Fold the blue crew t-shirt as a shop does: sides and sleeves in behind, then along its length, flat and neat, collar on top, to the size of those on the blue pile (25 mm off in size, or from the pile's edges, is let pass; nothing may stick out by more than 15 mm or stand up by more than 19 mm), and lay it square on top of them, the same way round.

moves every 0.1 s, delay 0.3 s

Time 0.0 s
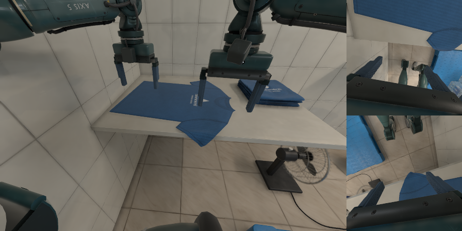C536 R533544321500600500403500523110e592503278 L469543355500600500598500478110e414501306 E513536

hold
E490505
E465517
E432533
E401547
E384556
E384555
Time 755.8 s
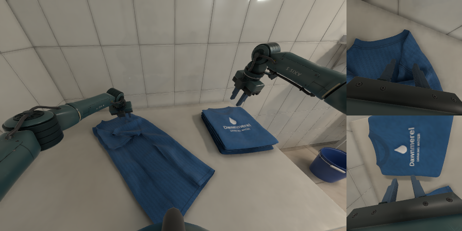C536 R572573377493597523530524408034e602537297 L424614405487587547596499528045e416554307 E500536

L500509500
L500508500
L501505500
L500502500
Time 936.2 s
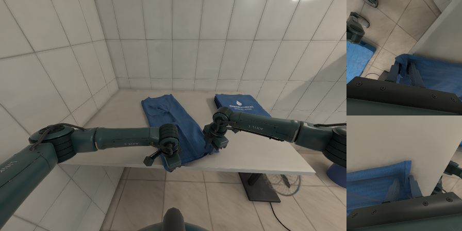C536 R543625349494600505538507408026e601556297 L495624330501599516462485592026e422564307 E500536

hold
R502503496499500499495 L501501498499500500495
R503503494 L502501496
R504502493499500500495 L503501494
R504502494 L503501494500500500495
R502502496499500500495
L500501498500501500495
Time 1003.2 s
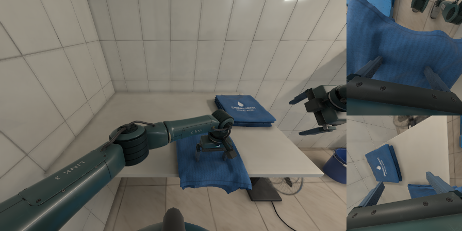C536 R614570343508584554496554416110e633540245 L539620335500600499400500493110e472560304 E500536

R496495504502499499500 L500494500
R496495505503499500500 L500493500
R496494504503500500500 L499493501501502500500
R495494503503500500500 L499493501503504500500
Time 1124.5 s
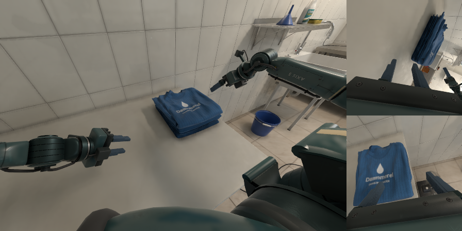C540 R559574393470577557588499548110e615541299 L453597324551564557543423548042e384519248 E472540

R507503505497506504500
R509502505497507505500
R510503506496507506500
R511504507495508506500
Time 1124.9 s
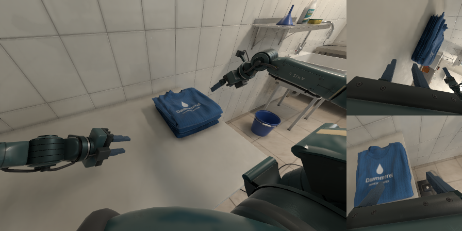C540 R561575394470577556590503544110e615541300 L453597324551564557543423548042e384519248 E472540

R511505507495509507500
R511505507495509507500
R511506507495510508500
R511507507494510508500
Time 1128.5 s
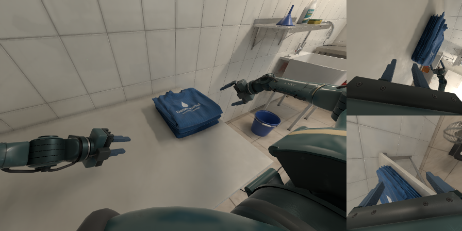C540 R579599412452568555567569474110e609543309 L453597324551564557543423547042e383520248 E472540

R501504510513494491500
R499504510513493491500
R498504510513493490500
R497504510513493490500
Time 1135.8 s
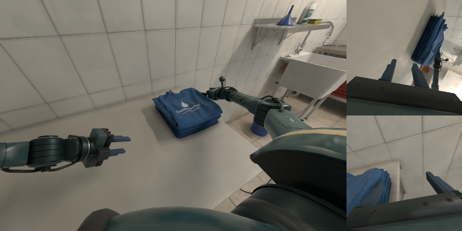C540 R553606445452534581586500551110e578564329 L453597324551564557543423548042e383519248 E472540

hold
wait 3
R503500501
R507499502
R509498502
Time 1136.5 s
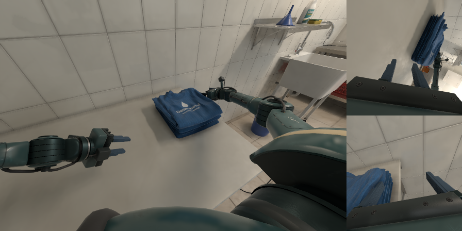C540 R552606444452534581586500551110e579563329 L453597324551564557543423548042e383519248 E472540

R511498502
R512497503
R511496503500500499500
R508496502
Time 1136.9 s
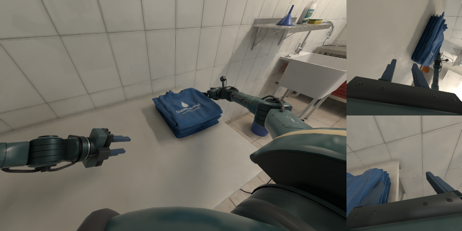C540 R555606445452534581586500551110e578564330 L453597324551564557543423548042e383519248 E472540

R506495501499501501500
R503493501497503507500
R500490500495505511500
R498487500494505514500
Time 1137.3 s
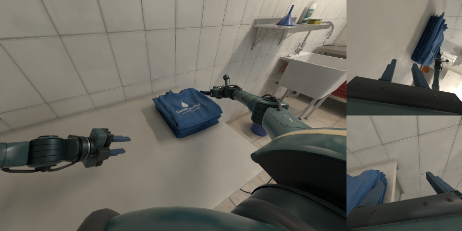C540 R559604446452534581586501551110e576563330 L453597324551564557543423548042e383519248 E472540

R498484499494506515500
R497482499493506515500
R497481499493506515500
R495480499493507516500
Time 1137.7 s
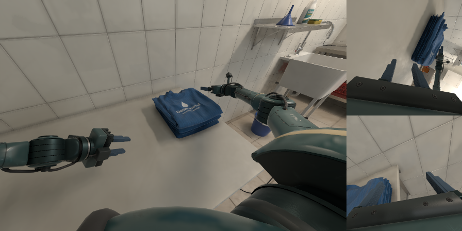C540 R559599446452532582588522543110e581560329 L453597324551564557543423548042e383519248 E472540

R495480499493507516500
R495481499493506516500
R494484499493506516500e506488499
R493488499493506517500e504490500
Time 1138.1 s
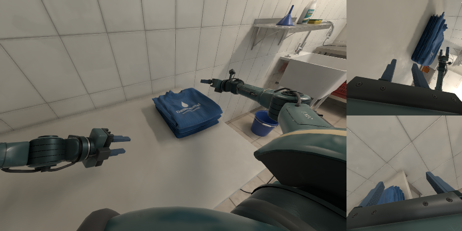C540 R557590445454529584583547530110e586555327 L453597324551564557543423547042e383519248 E472540

R492490499493505517500
R491491499493504517500
R490491500493504517500
R488491501494504517500
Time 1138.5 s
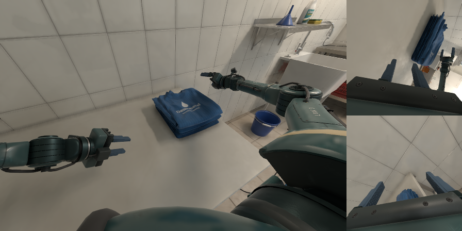C540 R554584445454527585570569517110e588550327 L453597324551564557543423548042e383519248 E472540

R486493501494504516500
R486494501494504515500
R486494502494504515500
R486495502494503515500
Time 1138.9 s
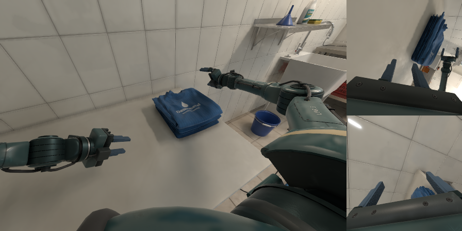C540 R549581445453523585551586505110e588550327 L453597324551564557543423548042e383519248 E472540

R486496502495503514500
R487496502495503512500
R488497501495503511500
R488497501496502510500
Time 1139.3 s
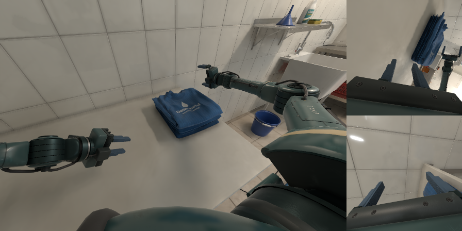C540 R543578446452520586530595495110e586550328 L453597324551564557543423548042e383519248 E472540

R489500501496502509500
R491500502497502508500
R493499501498502506500
R497499501499501503500
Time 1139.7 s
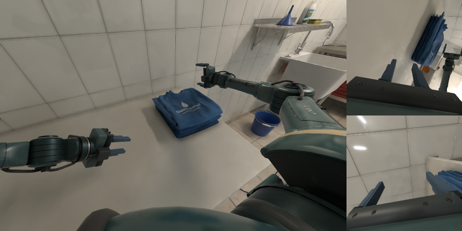C540 R537577447453518586514598487110e584551329 L453597324551564557543423548042e383519248 E472540

R499500500
hold
hold
hold
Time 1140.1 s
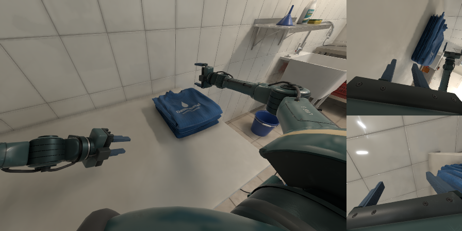C540 R536577447453517587508599485110e583552330 L453597324551564557543423548042e383519248 E472540

hold
R499501500
R498503501501500501500
R498505501
R499506501501500501500
R499504501502500501500
R498505501
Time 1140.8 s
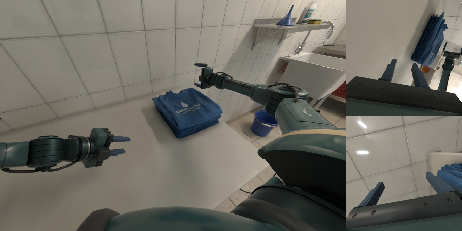C540 R535579447453516587508599486110e582554330 L453597324551564557543423548042e383519248 E472540

R498505501501500501500
R498504501502500501500
R498506500
R498505500501500501500
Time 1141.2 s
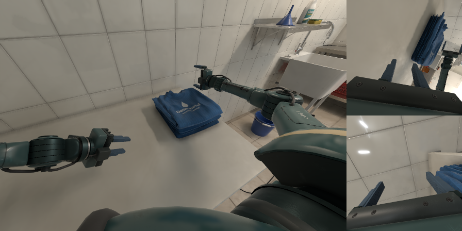C540 R534580448452513587506599488110e581557330 L453597324551564557543423548042e383519248 E472540

R497504500
R497505500501500501500
R497505500
R497505499
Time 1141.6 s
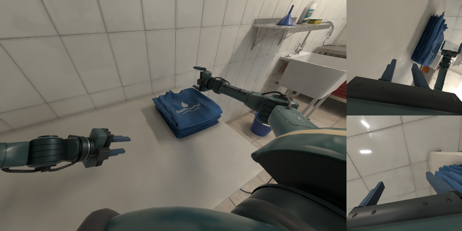C540 R533583448452511587505599490110e580561329 L453597324551564557543423548042e383519248 E472540

R497504499
R496504499
R496504499
R496504499
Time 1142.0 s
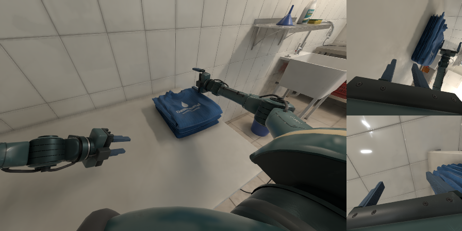C540 R532584447452510587505599491110e579563329 L453597324551564557543423548042e383519248 E472540

R496504499
R496504499
R496504499
R496504498
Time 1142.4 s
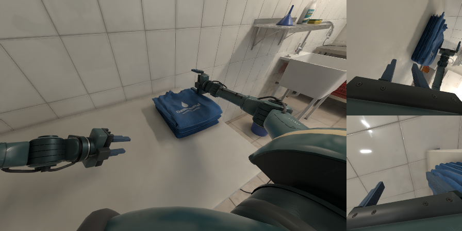C540 R530586447452510587505599491110e578565329 L453597324551564557543423548042e383519248 E472540

R496504499
R497505499
R498506499
R499506500
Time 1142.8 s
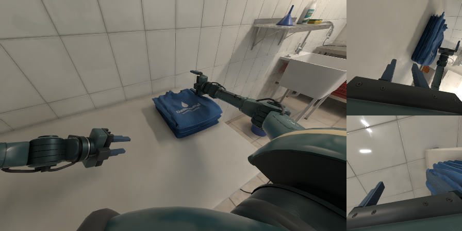C540 R529588447452510587505599491110e577567329 L453597324551564557543423547042e383519248 E472540

R499506500
R499507500
R500507500
R500508500
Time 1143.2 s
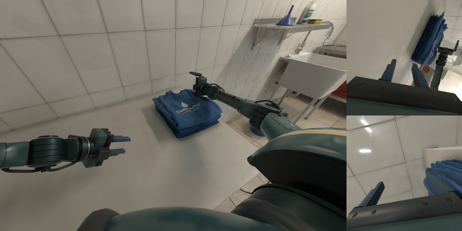C540 R528590446452510587505599491109e576568329 L453597324551564557543423547042e383519248 E472540

R500509500
R500500500
hold
hold
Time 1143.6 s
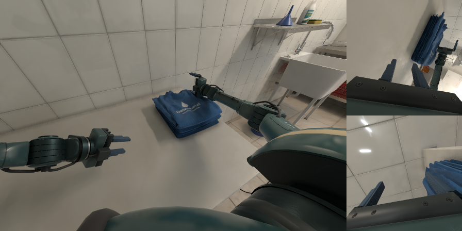C540 R528591447452510587504600491108e575569329 L453597324551564558543423547042e383519248 E472540

hold
hold
hold
hold
R501499500
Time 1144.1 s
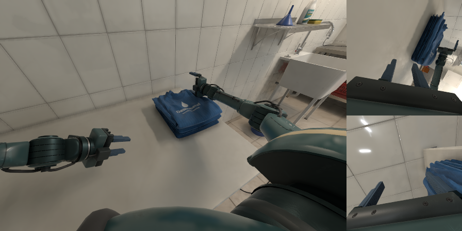C540 R528590446452510587505599491109e576568329 L453597324551564557543423547042e383519248 E472540

R501495500
R501490500499501499500
R501486500
R502484500
R502485499
R503485499499500500500
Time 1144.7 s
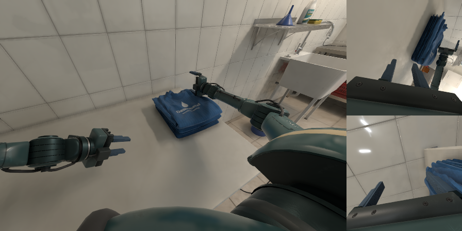C540 R528587446453512588506599490110e578565329 L453597324551564557543423548042e383519248 E472540

R503486498
R507486495499500499500
R511488492
R515489489499500499500
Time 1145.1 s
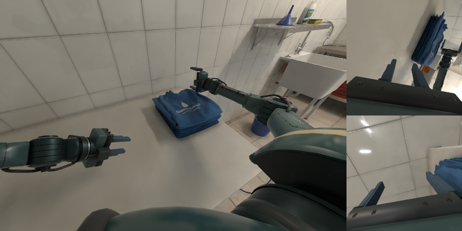C540 R529580446453512588506599489110e581560329 L453597324551564557543423547042e383519248 E472540

R516491486498500499500
R515493485
R514497485499500500500
R512500486
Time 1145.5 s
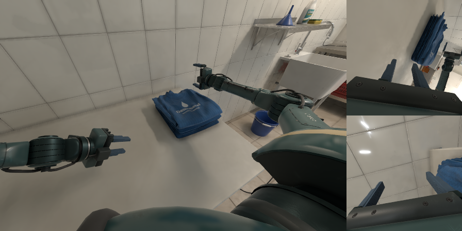C540 R534576442453515587507599487110e590555325 L453597324551564557543423547042e383519248 E472540

R511500487499500499500
R510501486
R509501486
R508503488
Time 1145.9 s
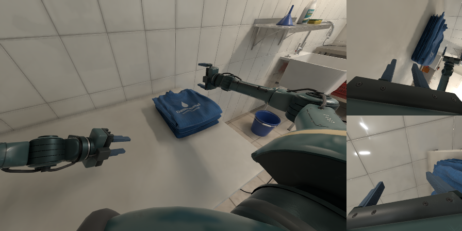C540 R540574435454516587507599486110e597553320 L453597324551564557543423548042e383519248 E472540

R507503489
R505503490
R505502493499500500500
R502501496
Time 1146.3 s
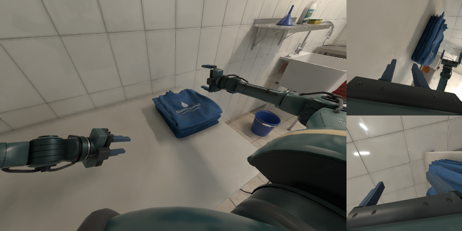C540 R544575429454517587508599485110e602554315 L453597324551564557543423547042e383519248 E472540

hold
hold
hold
R500501499
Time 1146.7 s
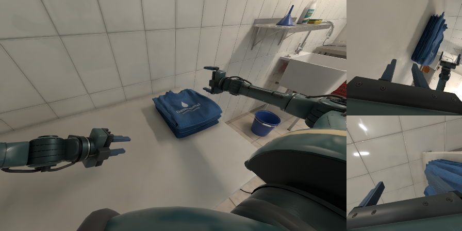C540 R545575427454518587508598484110e604554313 L453597324551564557543423547042e383519248 E472540

R500503498501500501500
R501504498
R502505497501500501500
R501504497
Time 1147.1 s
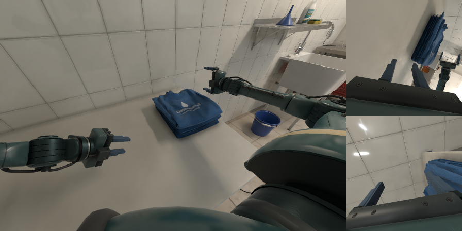C540 R545576426454517587508599485110e604555313 L453597324551564557543423547042e383519248 E472540

R500505497501500500500
R501504498502500501500
R502505497
R501505497501500501500
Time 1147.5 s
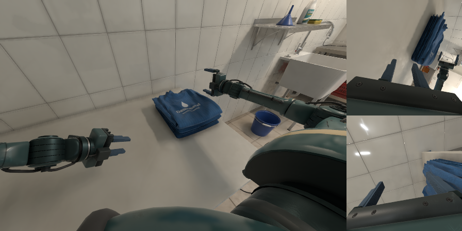C540 R545578425453515587507599486110e604559311 L453597324551564557543423548042e383519248 E472540

R500504498502500501500
R500505498
R500505498501500500500
R500504498502499501500
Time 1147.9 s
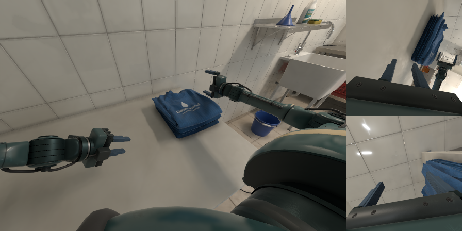C540 R546580424453513587506599489110e604564309 L453597324551564557543423547042e383519248 E472540

R499505498
R499506499
R499505499
R498505498
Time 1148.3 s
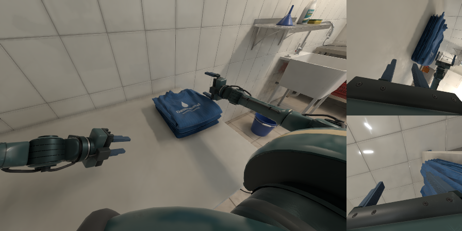C540 R546582423452510587505599491110e604568308 L453597324551564557543423548042e383519248 E472540

R497505498
R497505499
R497504499
R497504498
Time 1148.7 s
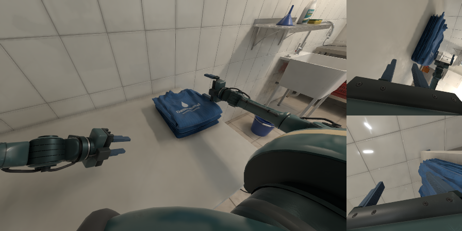C540 R545584422452510587505599491110e603570307 L453597324551564557543423548042e383519248 E472540

R497505498
R497505499
R498505499
R499506499
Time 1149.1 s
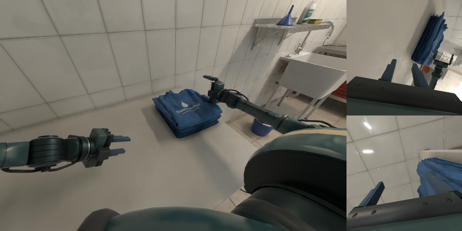C540 R543586422452510587505599491110e602572307 L453597324551564557543423547042e383519248 E472540

R499506500
R499507500
R500507500
R501507500
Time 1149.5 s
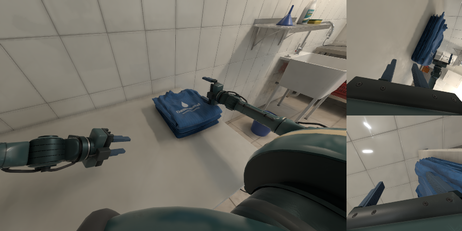C540 R543588421452510587505599491109e601574306 L453597324551564557543423547042e383519248 E472540

R501508500
R500509500
R500511500
R500501501500500500500
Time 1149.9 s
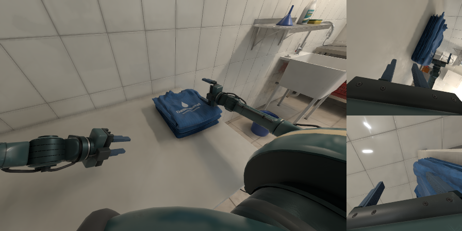C540 R543590422452510587505600491109e601575306 L453597324551564557543423547042e384519248 E472540

R501500500
hold
hold
hold
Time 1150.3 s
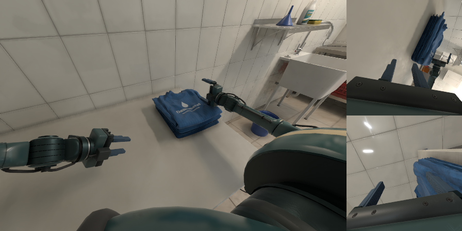C540 R543590422452509587505600492109e601576306 L453597324551564557543423547042e383519248 E472540

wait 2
R500503500499501500500
R499504499
R498504498
R497504498
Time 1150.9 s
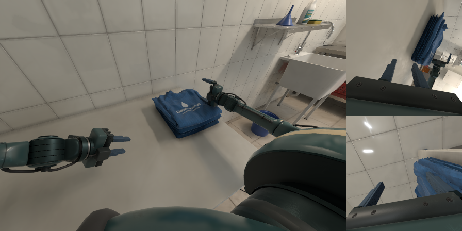C540 R543590422452510587504600492109e601576306 L453597324551564557543423547042e383519248 E472540

R496504498
R496504498
R496504498
R496504497
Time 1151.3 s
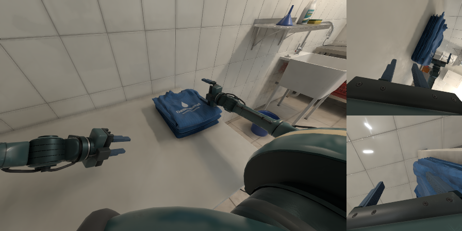C540 R542590421453510588505600492109e600577306 L453597324551564557543423547042e383519248 E472540

R496504497
R495504498
R495504498
R496504497
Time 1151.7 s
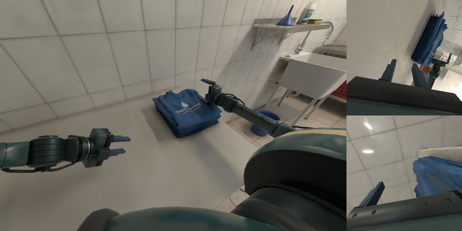C540 R541590420453510588505600492109e600577306 L453597324551564557543423547042e383519248 E472540

R497504498
hold
hold
hold
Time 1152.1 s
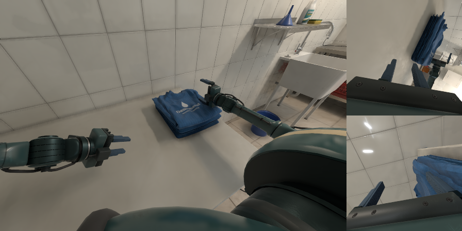C540 R540590420453510588505600492109e600578305 L453597324551564557543423547042e383519248 E472540

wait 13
R499499500
R498497499
R498495498
R499491499
R500488499499500500500
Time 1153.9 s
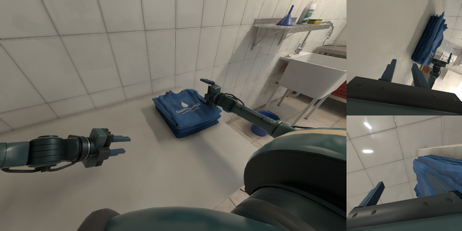C540 R540589420453510588505599491109e600577306 L453597324551564557543423548042e383519248 E472540

R500487499
R501485499
R502486499499500500500
R505485498
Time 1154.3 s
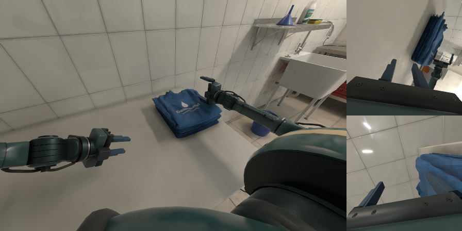C540 R539584419453511587505599490110e602572306 L453597324551564557543423548042e383519248 E472540

R508485497499500499500
R511486497498499499500
R513489496
R514493495499500499500
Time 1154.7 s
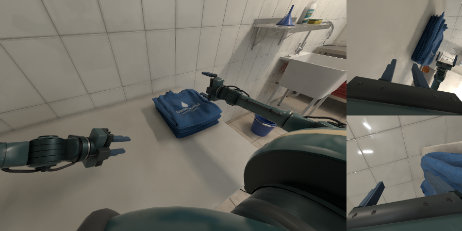C540 R541578418453512587506599489110e606565306 L453597324551564557543423547042e383519248 E472540

R513497495
R512498495499500499500
R512501494498500499500
R512500494
